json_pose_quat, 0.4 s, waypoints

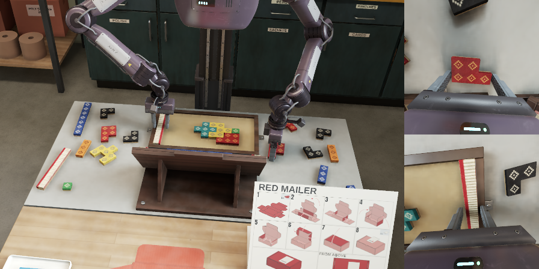R 169 -198 21, 0 0 -100, -1 -100 0, 41. L 251 251 2, 0 -1 -100, 99 -12 0, 95. Base. Camera 1594 49 1204, -76 -4 -65, -8 100 2
{"right": {"position": [0.169, -0.198, 0.021], "rotation": [0.001, 1.000, -0.003, 0.001], "gripper": 0.041}, "left": {"position": [0.251, 0.251, 0.002], "rotation": [0.001, 0.748, 0.664, -0.002], "gripper": 0.095}, "base": [0.000, 0.000, 0.000]}

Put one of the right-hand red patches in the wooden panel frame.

{"right": {"position": [0.169, -0.199, 0.024], "rotation": [-0.001, 1.000, -0.003, 0.004], "gripper": 0.040}, "left": {"position": [0.251, 0.251, 0.006], "rotation": [-0.002, 0.750, 0.662, -0.001], "gripper": 0.084}}
